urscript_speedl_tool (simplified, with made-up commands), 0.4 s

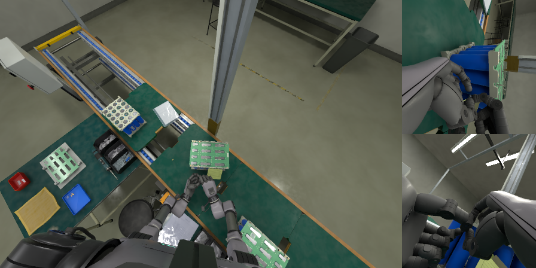R -1 906 62, -37 54 76, -18 -84 51, 0, tips 15 39 108, 21 50 109, 5 45 64, -12 42 58, -28 39 52. L -2 911 54, 83 -21 51, 26 -67 -70, 4, tips 16 -33 108, 22 -60 110, 5 -44 74, -11 -40 66, -27 -38 59. Base. Camera 1829, 0 93 36, 100 0 0

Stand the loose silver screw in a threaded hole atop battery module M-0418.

right: speedl(in_tool([0.000, 0.000, 0.000, 0.00, 0.00, 0.00]), a=5)
right: rq_move(255)
right: set_thumb([0.000, 0.000, 0.000])
right: set_index([0.000, 0.000, 0.000])
right: set_middle([0.000, 0.000, 0.000])
right: set_ring([0.000, 0.000, 0.000])
right: set_little([0.000, 0.000, 0.000])
left: speedl(in_tool([0.000, 0.000, 0.000, 0.00, 0.00, 0.00]), a=5)
left: rq_move(255)
left: set_thumb([0.000, -0.013, -0.001])
left: set_index([0.000, 0.013, -0.001])
left: set_middle([0.000, 0.000, 0.000])
left: set_ring([0.000, 0.000, 0.000])
left: set_little([0.000, 0.000, 0.000])
set_base([0.000, 0.000, 0.000])
